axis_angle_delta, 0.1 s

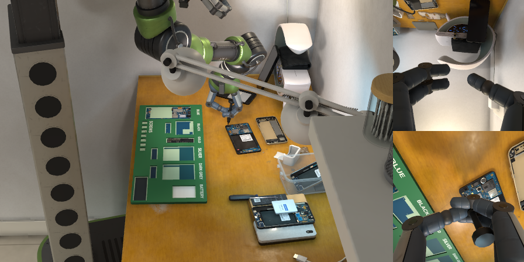R 378 -2 47, 3 -2 -100, 87 -48 3, 0, tips 0 4 125, 12 -2 128, -12 3 128. L 438 165 302, 71 -29 -64, 35 94 -4, 24, tips 0 21 130, 12 -20 130, -12 -20 130. Base. Camera -116 -1398 1054, 23 78 -58, 96 -28 0

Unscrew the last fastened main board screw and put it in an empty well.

right position: -0.2 -0.8 -0.1; rotation: -0.01 0.02 1.00 38.5; thumb: 0.0 1.4 -1.3; index: 0.0 -1.4 -1.0; middle: 0.0 -1.2 -0.8
left position: 0.0 0.0 0.0; gripper: 2.4; thumb: 0.0 0.0 0.0; index: 0.0 0.0 0.0; middle: 0.0 0.0 0.0
base: 0.0 0.0 0.0
